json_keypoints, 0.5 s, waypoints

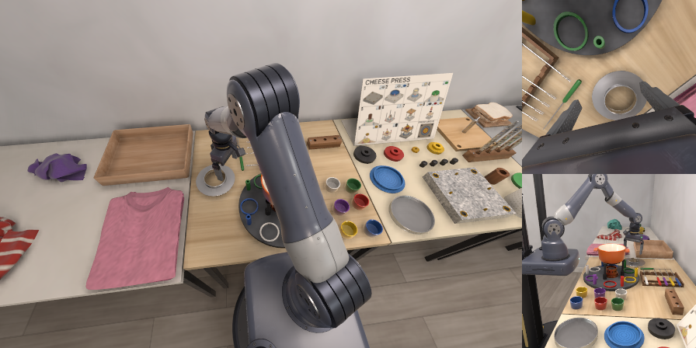R 527 214 114, -2 1 -100, -87 49 2, 109. Base. Head -7 54. Camera 14 146 764, 58 -7 -81, -12 -99 0
{"arm": {"points": [530.0, 213.8, 234.0, 583.4, 182.5, 112.5, 470.8, 246.3, 115.6]}, "base": [0.0, 0.0, 0.000], "head": [-0.120, 0.950]}

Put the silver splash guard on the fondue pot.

{"arm": {"points": [543.9, 280.5, 171.4, 600.5, 248.2, 51.5, 487.4, 312.3, 51.3]}}
